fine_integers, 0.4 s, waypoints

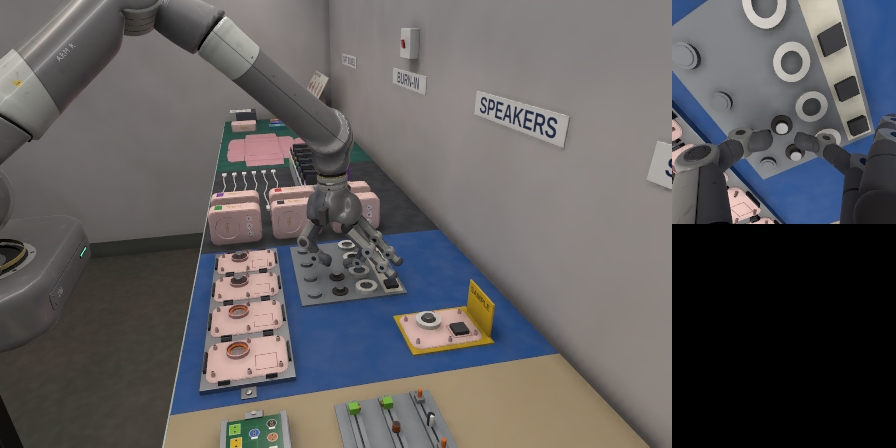R 617 160 837, 3 -2 -100, 83 -56 4, 25, tips 0 -26 158, 30 123 159, 0 23 160, -30 125 157. Base. Camera 419 -644 1307, 22 89 -41, 97 -25 -2
61712,15989,83712,27430,14622,240,2526,0,-2577,15750,3035,12286,15870,0,2279,15965,-3034,12465,15704,0,0,0

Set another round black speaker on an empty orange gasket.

61569,16099,81397,27418,14616,311,2579,0,-2566,15756,3034,12533,15629,0,2289,15957,-3034,12492,15720,1,0,1
